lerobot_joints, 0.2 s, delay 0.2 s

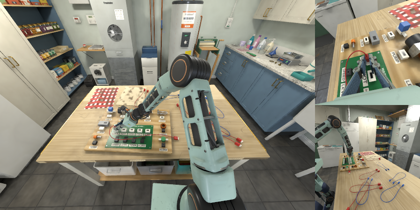R joints -10 47 26 110 82 25 37, 419 448 68, -1 75 -66, 100 2 0, 13. Torso joints 415. Base. Camera 3 140 678, 73 5 -68, 6 -100 0
{"j1.pos": -9.9, "j2.pos": 46.7, "j3.pos": 26.5, "j4.pos": 110.1, "j5.pos": 82.0, "j6.pos": 24.8, "j7.pos": 37.5, "grip.pos": 10, "t1.pos": 415.4, "forward.pos": 0.0, "left.pos": 0.0, "turn_left.pos": 0.0}

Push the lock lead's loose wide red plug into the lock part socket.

{"j1.pos": -9.8, "j2.pos": 45.4, "j3.pos": 25.9, "j4.pos": 110.9, "j5.pos": 80.7, "j6.pos": 25.5, "j7.pos": 39.1, "grip.pos": 17, "t1.pos": 415.6, "forward.pos": -0.1, "left.pos": -0.2, "turn_left.pos": 0.0}
